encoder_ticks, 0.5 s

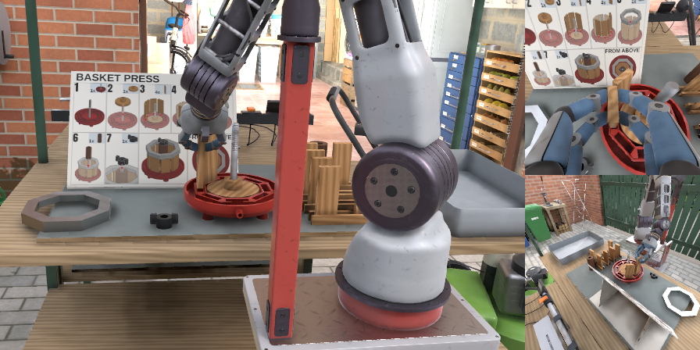R joints -49 13 136 -103 37 -128, 722 274 180, 79 1 -61, 0 -100 -1, 7, tips 19 -11 145, 18 12 146, -18 12 145, -18 -11 145. Torso joints 404. Base. Camera -410 334 472, 94 -16 -31, -16 -99 5
1494,2199,3596,870,2471,588,7,19,-11,145,18,12,146,-18,12,145,-18,-11,145,404,0,0,2048

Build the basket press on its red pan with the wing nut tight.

1490,2214,3598,856,2483,605,0,19,20,125,18,-32,113,-18,-31,113,-18,32,114,404,0,0,2048
